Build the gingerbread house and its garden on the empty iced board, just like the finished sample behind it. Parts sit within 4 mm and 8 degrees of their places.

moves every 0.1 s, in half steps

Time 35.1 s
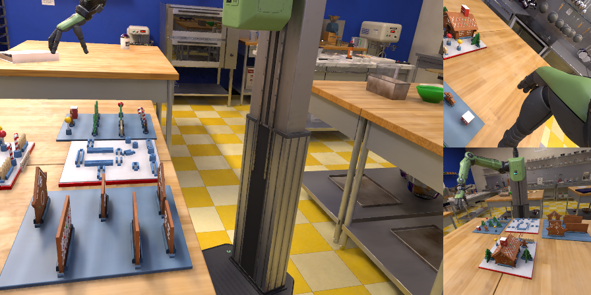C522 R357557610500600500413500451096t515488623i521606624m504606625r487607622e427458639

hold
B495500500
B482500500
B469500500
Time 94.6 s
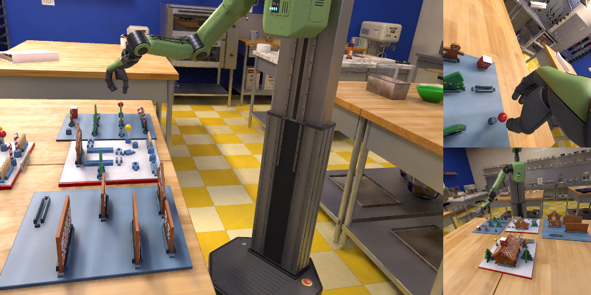C522 R405590604505598521411495545036t515521624i524572625m506573625r490540566e476548637

R499532514497522495500
R499538518497524495500
R497542516497516495500
R500542512498504498500
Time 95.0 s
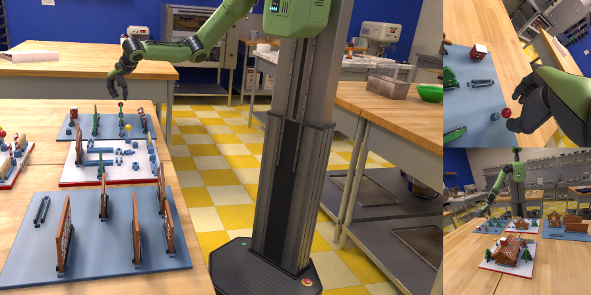C522 R405598607511598517418500557036t515521624i524572625m506573625r490540566e476550633

R501536506498492500500
R502528502500484500500
R502520500500484500500
R500512498500490500500
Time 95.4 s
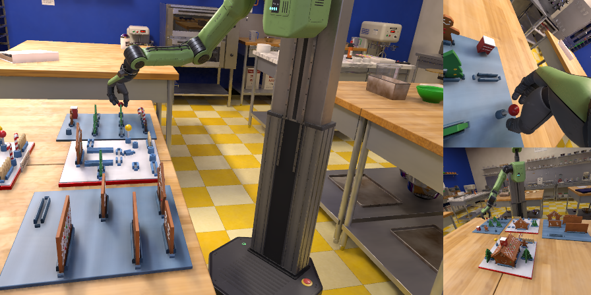C522 R405604608511598518413500550036t515521624i524572625m506573625r490540566e479551635

R500506498
R500502500500498500500
hold
hold
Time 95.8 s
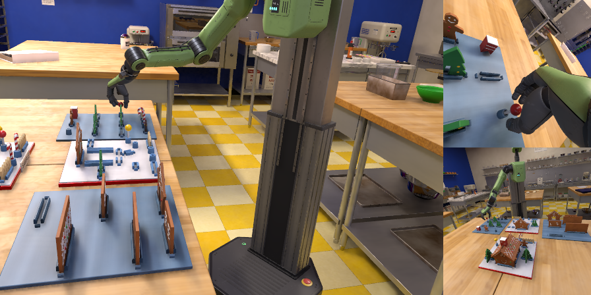C522 R405605608510598518412500548036t515521624i524572625m506573625r490540566e479551635

Rt500506500i500496500m500495500
hold
Rt500506500i500496500m500495500
Rt500505500i500496500m500495500
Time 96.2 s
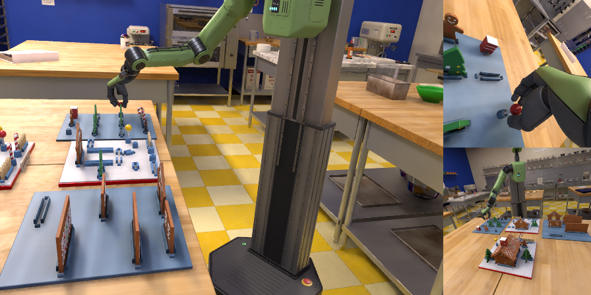C522 R405605608510598518412500548026t515527624i524568625m506568625r490540566e479551635

Rt500504500i500496500m500495500
Rt500504500i500496500m500495500
Rt500504500i500496500m500495500
Rt500505500i500496500m500494500
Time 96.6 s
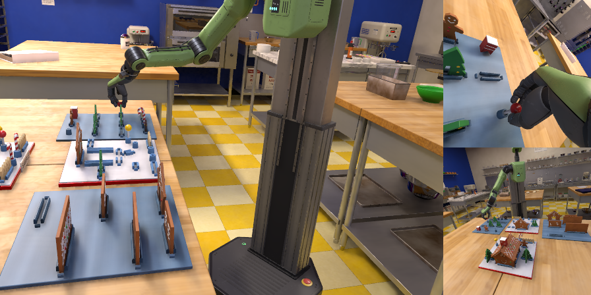C522 R405605608510598518412500548017t515531625i524563625m506563626r490540566e479551635

Rt500500499i500496500m500500499
Rt500499499i500496500
Rt500506499i499500500m500496499
Rt501512497i499498499m500493498r500501498
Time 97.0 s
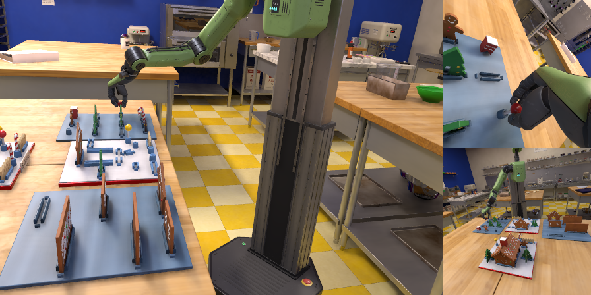C522 R405605608510598518412500548016t515531625i524562626m506562626r490540566e479551635

R500498500500502500500t501512498i499499499m500494499r500500497
R500492500500506500500t501511497i499496498m500494497
R500488500500508500500m500493498r500500497
R500484500500510500500m500493497r500500497
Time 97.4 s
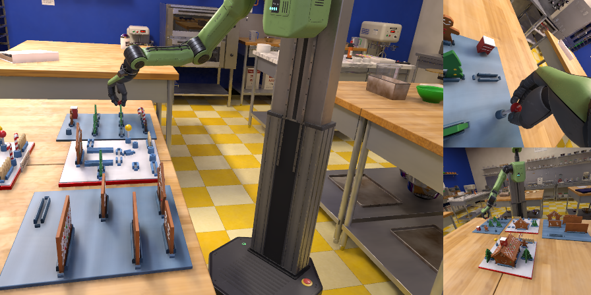C522 R405603608511598517415500552014t515532625i523562625m507562626r490540562e479551634

R500480500500514500500i500496499
R500472500500520500500r500500497
R501466494500522498500
R504458480501516496500
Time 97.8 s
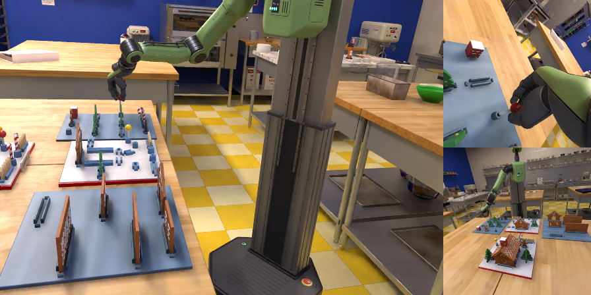C522 R405597607514598516423501563014t516532625i524562625m507561626r490540559e476550632

R510454461500504492500t500510497r500501498
R516446440498488487500
R520442429497474485500
R522444427496466487500i499497499r500501499
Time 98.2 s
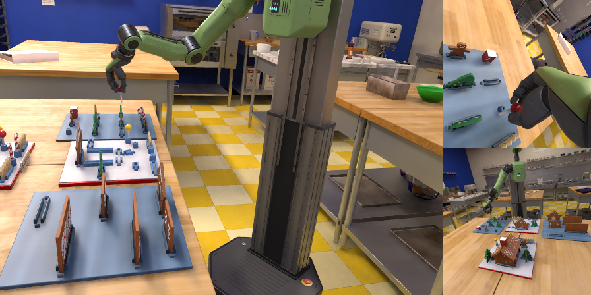C522 R409585594521597516416509554014t516532624i524562625m507561626r490541557e473550625

R521452433496464489500
R520468439496464491500
R520482441495462493500m499493497r499501499
R519494445495462495500
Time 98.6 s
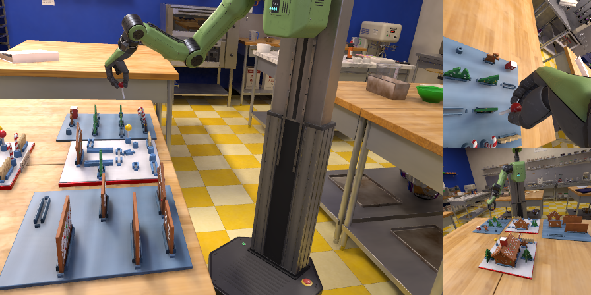C522 R413579581521596519405515529014t516532624i524562625m506561626r490543556e473552618

R519498445494462497500
R521502445494462497500
R521504443494462497500
R521504443494464499500
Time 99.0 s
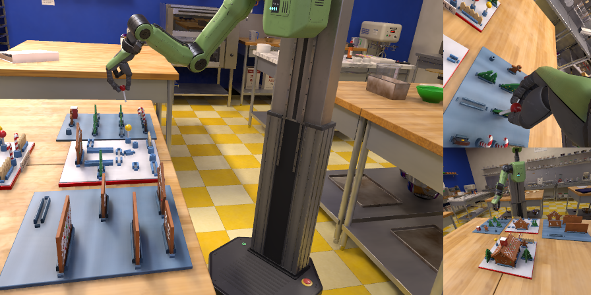C522 R417580569517596522402518500014t516532624i524562625m506561625r489543556e477555613

R524504441494464499500
R526504442496462501500t499510497
R526504442496462501500
R526504440496462501500
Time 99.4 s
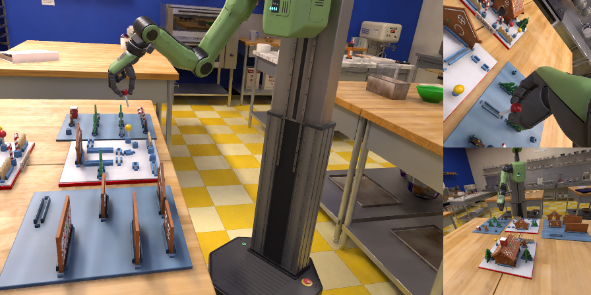C522 R422580557511597523405517472014t515532624i524562625m506561625r489543556e482558607

R526504440495462503500
R528504440495462505500
R530504441495464505500
R530504441495464507500t499511497m500492496
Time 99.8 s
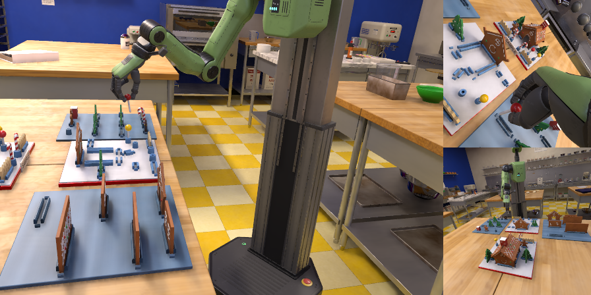C522 R427581545501598521417512446014t515532624i524562625m506561625r489543556e488561600

R532508441495464507500
R532514441495464507500m500492497
R532526441494464509500
R531544445494466509500t500512497
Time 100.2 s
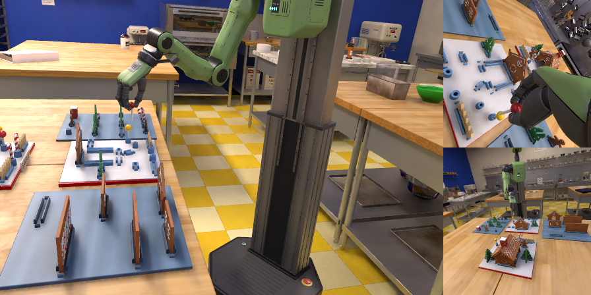C522 R433586532489598516434505425014t515532624i524562625m506561625r489543556e496564594

R528556450496470509500i500496499m499491496
R521552463496478507500t500513496m499490496
R515538476497486506500
R508520489i499496499
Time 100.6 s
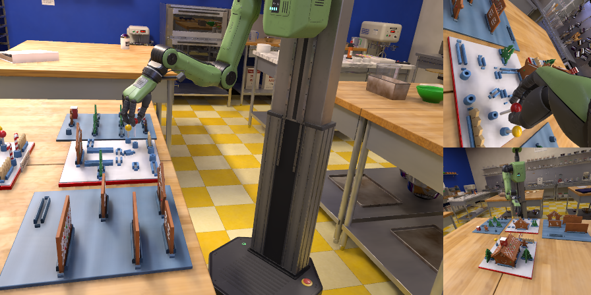C522 R437595525483598512445501416014t515532624i524561625m506561625r489543556e504566592

R505506497500498500500
R502500498
hold
R500502500
R502512502498500502500
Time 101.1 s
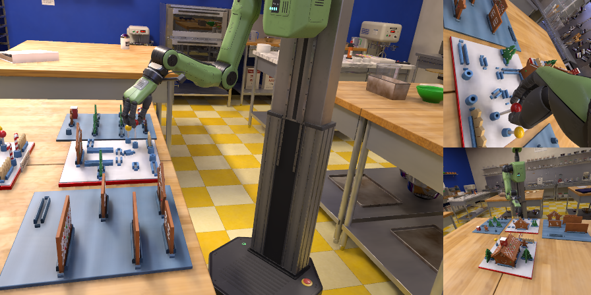C522 R437596525483598512445500416014t515532624i524561625m506561625r489543556e504567592

R502520502
R502520502498500502500
R502518502
R502518500
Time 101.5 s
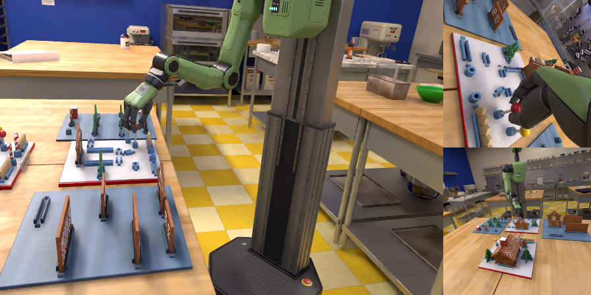C522 R437600525482598511445499416014t515532624i524561625m506561625r489543556e506567594

R500518500
R500516500
R500514500
R500508500
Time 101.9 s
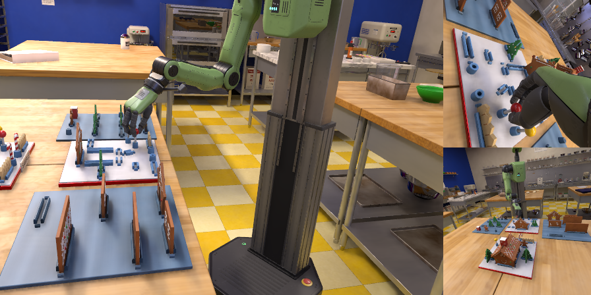C522 R437604525482598511445499416014t515532624i524561625m506561625r489543556e506567594

hold
hold
Rt500508498i499497499m500493497
Rt500502500i500499500m500498500
Rt500499500i500501500m500501500
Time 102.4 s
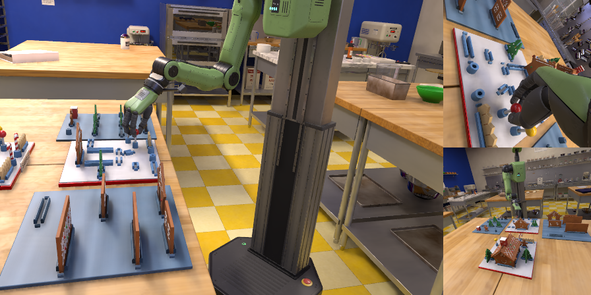C522 R437604525482598511445499416015t515531625i524561625m506561626r489543556e506567594

Rt500498500i500503500m500503500
Rt500497500i500504500m500504500
Rt500495500i500506500m500506500r500500501
Rt500491500i500509501m500509500r500499505
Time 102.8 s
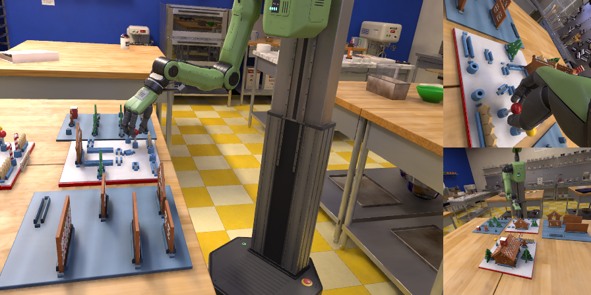C522 R437604525482598511445499416025t515527625i524567625m506567626r489543556e506567595

Ri500507500
Ri500504500r501499505
Rr501499505
Rr501499505
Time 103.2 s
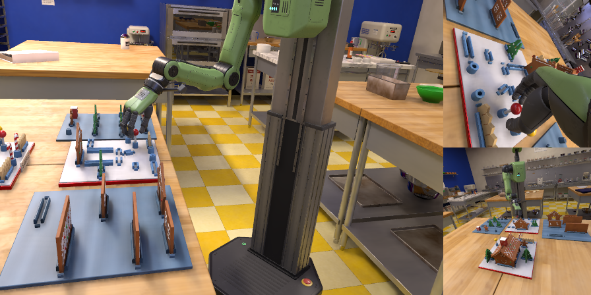C522 R437604525482598511445499416037t515521625i524572625m506573626r490541563e506567594

hold
R500494500r500499502
R500480500
R498466502
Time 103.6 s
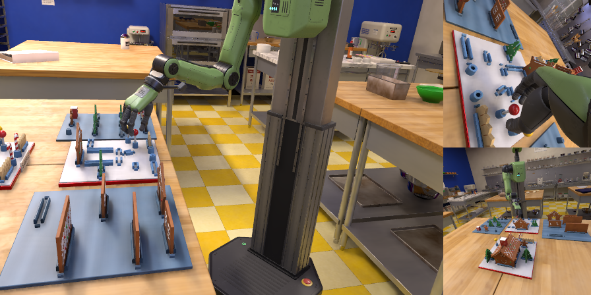C522 R437601525481598511445499416037t515520625i524572625m506573626r490540566e506567594

R491460506500504500500
R477462516500512498500
R455474530501520496500
R437484543501528496500
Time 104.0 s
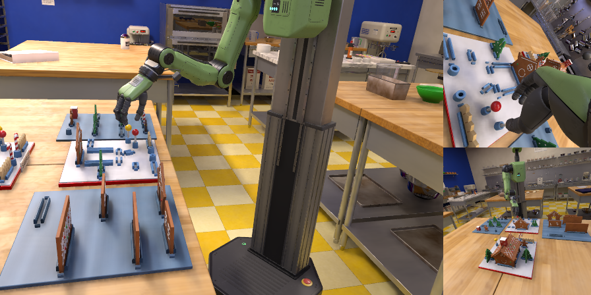C522 R431594530484598513436500423037t515520625i524572625m506573626r490540566e501566595

R427492551501534496500
R425496552499536496500
R424498554498538498500
R426500555496538497500
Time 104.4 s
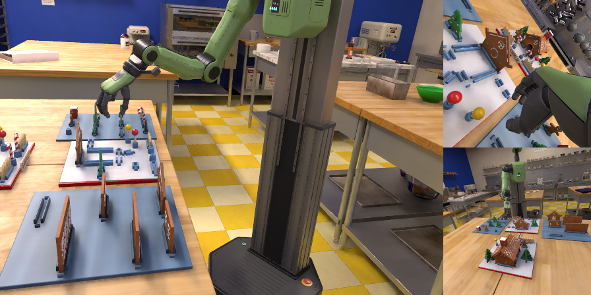C522 R415593541491598516418501443037t515520625i524572625m506573626r490540566e489562600

R428498553496536499500
R429500551494536501500
R431504550494534501500
R440508547494532501500
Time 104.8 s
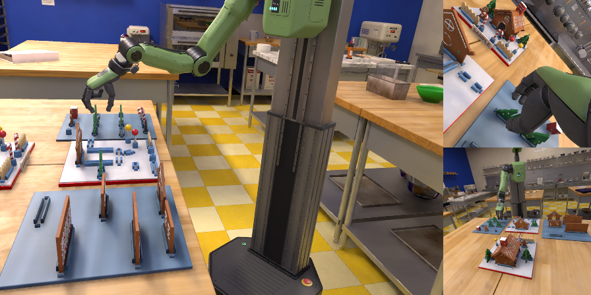C522 R400594552495599513406500467037t515520625i524572625m506573626r490540566e480557604

R454508536494524501500
R471510525496516499500
R486504511
hold
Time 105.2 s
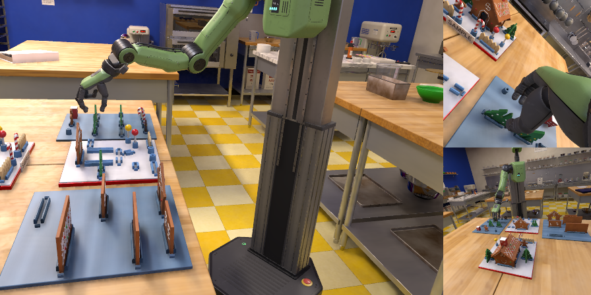C522 R395596556497599511403500477037t515520625i524572625m506573626r490540566e476555605

hold
R502500502
hold
hold
hold
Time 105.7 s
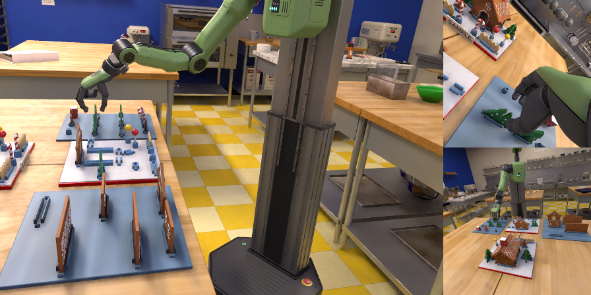C522 R395596556497599511403499476037t515520625i524572625m506573626r490540566e476555605

R500500500500500500500
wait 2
R500512500t500505499i500496500m501495499
R498524500500498498500t501506499i500498500m501497499r500500499
R498534500t500504500i500498500m500497500r499500500
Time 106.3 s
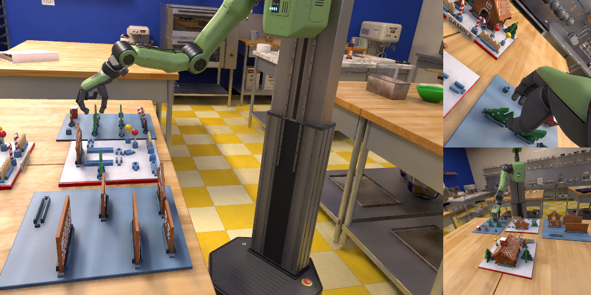C522 R395598556497599511403500476031t515524624i524570625m506570625r490540566e476555605

R498536500t500502500m500499500r499500500
R500532500498500500500t500506499i499497500m500497500r500500498
R502524500498500500500t500501500i500499500m500499500r501500500
R502512500t500505499i500497499m500497499r501500499
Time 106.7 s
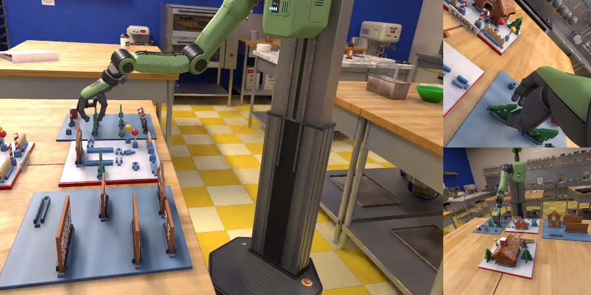C522 R395605556498599510403501475024t515528624i523568625m506567625r490540565e477555604

Rt500497500i501500500m500501500r500500501
R500500500m500501500
Rt500497501i500501501
Rt500502501i500497501m500497501
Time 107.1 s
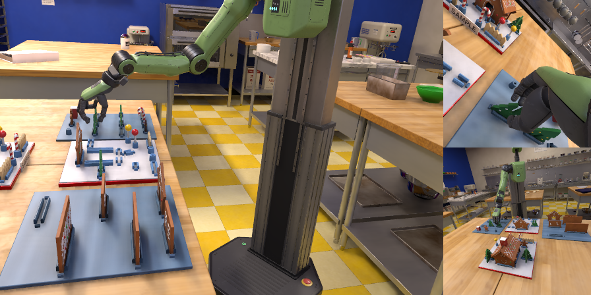C522 R395606556498599510403501475027t515526624i524568625m506568625r490540566e477556604

Ri500495500m500496500
Rt500505500i500494500m500495500
Rt500505500i500493500m500495500
Rt500505500i500494500m500495500
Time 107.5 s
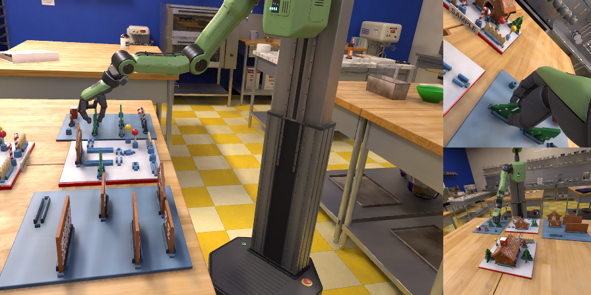C522 R395606556498599510403501475017t515531625i524562626m506563625r490540566e477556604

Rt500505500i500493500m500495500
Rt500505500i499493500m500495500
Rt500505500i499493500m500495500
Rt500505500i500494499m500495500
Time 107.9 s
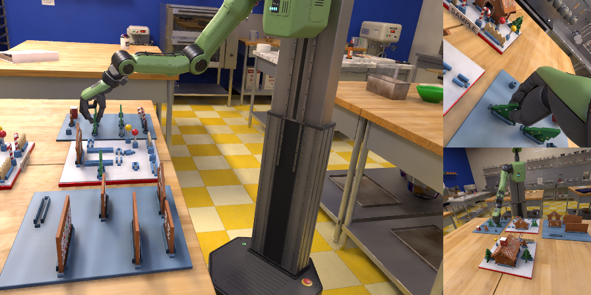C522 R395606556498599510403501475004t515536625i524554626m506557625r490540566e477556604

Rt500500499i500498499m500495500
Rt500505498i499495498m500499499
Rt501513495i498492497m500497497r500500498
Rt502521492i497489496m499494496r500500497
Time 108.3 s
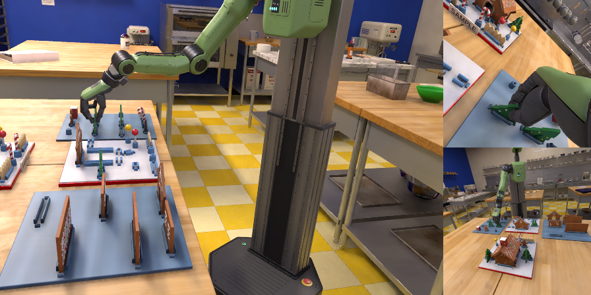C522 R395606556498599510403501475002t515536624i524553626m506554625r490540565e477556604

Rt502522492i497488496m499492496
R500498498r500500497
R500488498i496487495r500500497
R502476500
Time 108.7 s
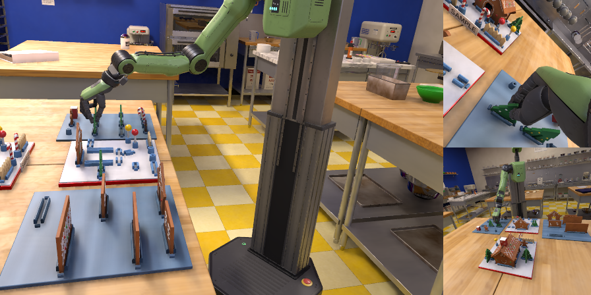C522 R395605556498599510403500475000t515538624i525552626m506554625r490540561e477555604

R501460506502504500500r500501497
R498448512504506501500
R493430527504512501500
R489420545506518501500t503520492r500501498
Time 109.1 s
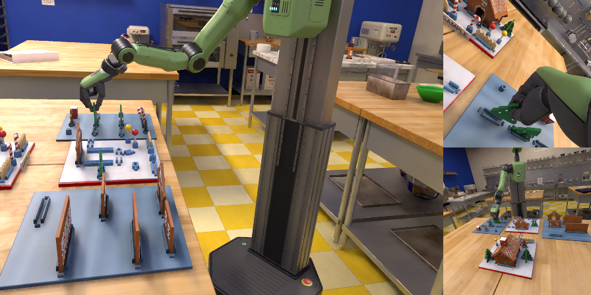C522 R394594559498599512402500481000t514538624i523552626m506554625r490541558e475554607

R487424557506522503500
R486436562506524503500
R484456570506526503500r500501499
R483476576503528505500
